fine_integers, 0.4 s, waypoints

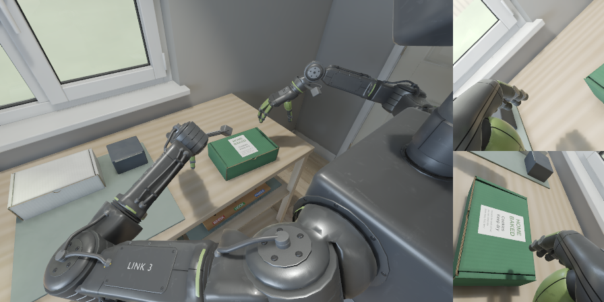R 480 -268 940, 1 -1 -100, 57 82 0, 96, tips 15 -13 123, 21 106 124, 4 106 125, -12 107 122, -27 103 103. L 513 119 948, 21 -5 -98, -95 22 -22, 96, tips 15 12 123, 21 -106 124, 4 -106 125, -12 -107 122, -28 -104 102. Base. Camera 30 326 1425, 58 -45 -68, -59 -80 2
48048,-26840,93972,9306,29893,-44,9600,1504,-1275,12265,2098,10615,12393,372,10616,12487,-1242,10691,12155,-2735,10270,10311,51259,11880,94751,-18650,23383,-2586,9600,1486,1200,12307,2123,-10572,12422,431,-10642,12542,-1228,-10702,12182,-2778,-10427,10226,0,0,0

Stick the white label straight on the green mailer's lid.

45127,-33496,95739,12701,28853,-1,9600,1513,-1265,12234,2081,10653,12382,373,10591,12490,-1238,10700,12159,-2778,10486,10174,51201,11827,94783,-18648,23376,-2594,9600,1479,1195,12359,2112,-10526,12441,435,-10659,12540,-1220,-10629,12165,-2780,-10460,10234,-3,-3,1
